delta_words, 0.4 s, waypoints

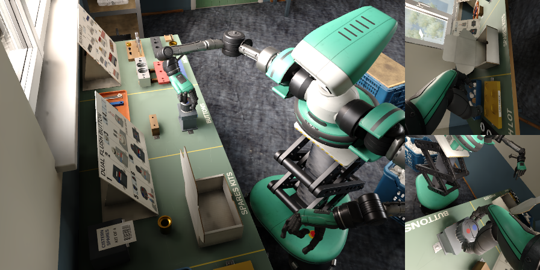R -63 921 1138, 0 100 0, 72 1 -69, 60, tips 15 9 125, 24 84 126, 6 84 126, -10 40 66, -22 39 59. L 259 869 466, -44 81 -40, 79 13 -60, 34, tips 15 -13 125, 15 -81 126, 6 -43 74, -10 -40 66, -21 -39 60. Base. Camera 1047, 0 70 71, 100 0 0

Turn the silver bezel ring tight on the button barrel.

R up 1 away 1 cw 20 close 12t500503500i500495500m500491500r500500500l500500499 L right 0 open 1t500500500i500499500m500500500r500500499l500500500 B500500500
